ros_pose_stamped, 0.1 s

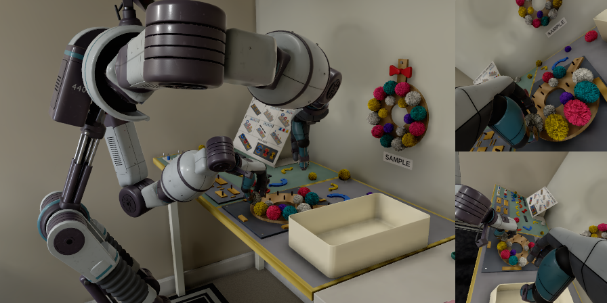R 440 -381 260, 0 0 -100, 50 86 0, 49, tips 21 23 153, 33 93 154, 9 93 154. L 434 -130 68, 17 23 -96, -90 -37 -25, 25, tips 21 -36 153, 34 -81 154, 9 -82 155. Base. Camera -213 -1272 620, 42 86 -29, 89 -45 -5
right_pose: {position: {x: 0.4397, y: -0.3809, z: 0.2596}, orientation: {x: -0.261, y: -0.965, z: -0.002, w: 0.003}}
right_gripper: {position: 0.0494}
right_thumb: {thumb_x: 0.0213, thumb_y: 0.0233, thumb_z: 0.1528}
right_index: {index_x: 0.0332, index_y: 0.0931, index_z: 0.1542}
right_middle: {middle_x: 0.0088, middle_y: 0.0931, middle_z: 0.1544}
left_pose: {position: {x: 0.4336, y: -0.1300, z: 0.0681}, orientation: {x: -0.828, y: 0.542, z: -0.008, w: 0.144}}
left_gripper: {position: 0.0251}
left_thumb: {thumb_x: 0.0206, thumb_y: -0.0359, thumb_z: 0.1532}
left_index: {index_x: 0.0341, index_y: -0.0808, index_z: 0.1544}
left_middle: {middle_x: 0.0091, middle_y: -0.0820, middle_z: 0.1546}
base: {forward: 0.0000, left: 0.0000, turn_left: 0.000}

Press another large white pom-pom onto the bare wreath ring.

right_pose: {position: {x: 0.4399, y: -0.3806, z: 0.2596}, orientation: {x: -0.261, y: -0.965, z: -0.001, w: 0.003}}
right_gripper: {position: 0.0492}
right_thumb: {thumb_x: 0.0218, thumb_y: 0.0237, thumb_z: 0.1528}
right_index: {index_x: 0.0332, index_y: 0.0924, index_z: 0.1542}
right_middle: {middle_x: 0.0088, middle_y: 0.0923, middle_z: 0.1544}
left_pose: {position: {x: 0.4345, y: -0.1294, z: 0.0643}, orientation: {x: -0.827, y: 0.541, z: -0.013, w: 0.154}}
left_gripper: {position: 0.0102}
left_thumb: {thumb_x: 0.0227, thumb_y: -0.0585, thumb_z: 0.1466}
left_index: {index_x: 0.0320, index_y: -0.0702, index_z: 0.1514}
left_middle: {middle_x: 0.0084, middle_y: -0.0717, middle_z: 0.1509}
base: {forward: 0.0002, left: 0.0002, turn_left: 0.000}
